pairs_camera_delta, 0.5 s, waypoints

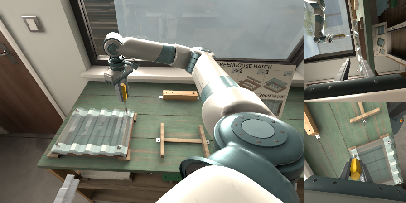R -141 -22 699, 0 72 69, -52 59 -61, 28. L -295 294 522, 4 -70 71, 0 71 70, 40. Base. Head -45 44. Camera 643, 0 -72 -70

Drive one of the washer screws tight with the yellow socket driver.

R: position x=+0 y=+1 z=+1 rotation rx=-0.1 ry=+50.7 rz=+49.7 grip=-28 | L: position x=+0 y=+0 z=+0 | base forward=+0 left=+0 turn_left=+0.0
